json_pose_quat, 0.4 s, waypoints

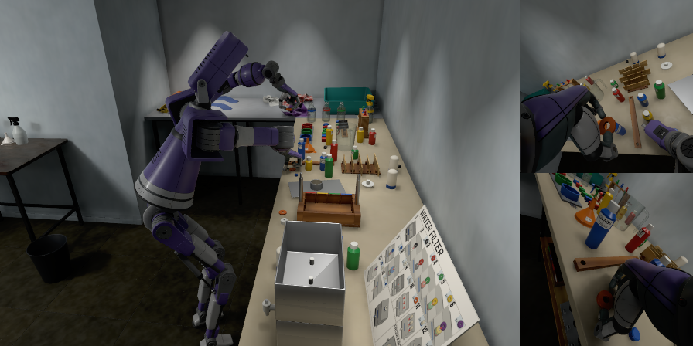R 549 130 1, 0 0 -100, 98 17 0, 27, tips 16 18 106, 16 77 107, 6 44 74, -10 40 66. L 560 199 307, -10 1 -99, -99 9 10, 17, tips 17 -25 107, 17 -68 108, 6 -45 64, -10 -42 57. Base. Camera -189 -1449 818, 30 85 -43, 94 -35 -4
{"right": {"position": [0.549, 0.130, 0.001], "rotation": [0.001, -0.643, -0.766, 0.000], "gripper": 0.027, "thumb": [0.016, 0.018, 0.106], "index": [0.016, 0.077, 0.107], "middle": [0.006, 0.044, 0.074], "ring": [-0.010, 0.040, 0.066]}, "left": {"position": [0.560, 0.199, 0.307], "rotation": [0.034, 0.675, -0.736, -0.037], "gripper": 0.017, "thumb": [0.017, -0.025, 0.107], "index": [0.017, -0.068, 0.108], "middle": [0.006, -0.045, 0.064], "ring": [-0.010, -0.042, 0.057]}, "base": [0.000, 0.000, 0.000]}

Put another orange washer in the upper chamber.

{"right": {"position": [0.549, 0.130, 0.000], "rotation": [0.001, -0.643, -0.766, -0.001], "gripper": 0.028, "thumb": [0.016, 0.017, 0.106], "middle": [0.006, 0.044, 0.075]}, "left": {"gripper": 0.002, "thumb": [0.017, -0.027, 0.106], "index": [0.018, -0.063, 0.106]}}
